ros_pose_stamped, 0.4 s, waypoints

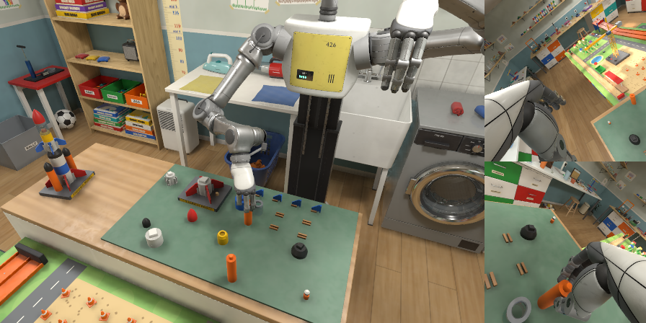R 639 -87 100, 0 0 -100, 87 50 -1, 22, tips 15 30 134, 25 68 135, 7 68 135, -11 43 69. L 632 238 595, 0 0 -100, -100 0 0, 104, tips 9 10 133, 25 -112 135, 7 -113 135, -11 -113 131. Base. Camera 1328 197 830, -74 -32 -59, -39 92 -1
right_pose: {position: {x: 0.6386, y: -0.0872, z: 0.0999}, orientation: {x: -0.501, y: -0.865, z: 0.003, w: 0.001}}
right_gripper: {position: 0.0216}
right_thumb: {thumb_x: 0.0152, thumb_y: 0.0299, thumb_z: 0.1340}
right_index: {index_x: 0.0254, index_y: 0.0679, index_z: 0.1353}
right_middle: {middle_x: 0.0067, middle_y: 0.0676, middle_z: 0.1349}
right_ring: {ring_x: -0.0108, ring_y: 0.0433, ring_z: 0.0694}
left_pose: {position: {x: 0.6316, y: 0.2382, z: 0.5951}, orientation: {x: 0.707, y: -0.707, z: -0.001, w: 0.001}}
left_gripper: {position: 0.1037}
left_thumb: {thumb_x: 0.0088, thumb_y: 0.0100, thumb_z: 0.1331}
left_index: {index_x: 0.0249, index_y: -0.1125, index_z: 0.1348}
left_middle: {middle_x: 0.0065, middle_y: -0.1126, middle_z: 0.1353}
left_ring: {ring_x: -0.0113, ring_y: -0.1133, ring_z: 0.1313}
base: {forward: 0.0000, left: 0.0000, turn_left: 0.000}

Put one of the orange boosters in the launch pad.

right_pose: {position: {x: 0.6383, y: -0.0875, z: 0.1111}, orientation: {x: -0.501, y: -0.865, z: 0.003, w: 0.001}}
right_gripper: {position: 0.0059}
right_thumb: {thumb_x: 0.0160, thumb_y: 0.0408, thumb_z: 0.1311}
right_index: {index_x: 0.0244, index_y: 0.0609, index_z: 0.1332}
right_middle: {middle_x: 0.0067, middle_y: 0.0626, middle_z: 0.1329}
right_ring: {ring_x: -0.0108, ring_y: 0.0433, ring_z: 0.0655}
left_pose: {position: {x: 0.6314, y: 0.2381, z: 0.5952}, orientation: {x: 0.707, y: -0.707, z: 0.000, w: 0.001}}
base: {forward: 0.0001, left: 0.0000, turn_left: 0.000}
